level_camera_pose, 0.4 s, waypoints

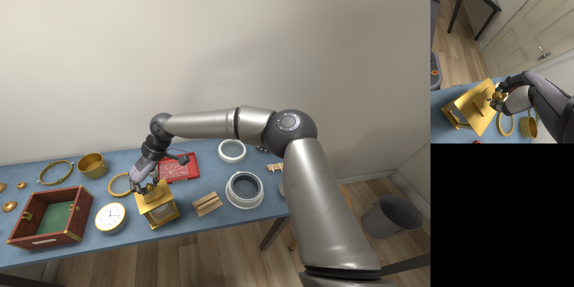R -194 497 278, 0 100 0, -77 0 -64, 17, tips 13 23 104, 20 53 105, 6 54 105, -8 36 47. Base. Camera 690, 0 74 67, 100 0 0
R452624320500600500423500436017t500500500i500500500m500500500r500500500 B500500500

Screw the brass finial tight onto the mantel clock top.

R452625320500600500423500436003t501510497i499494498m500496499r500499501
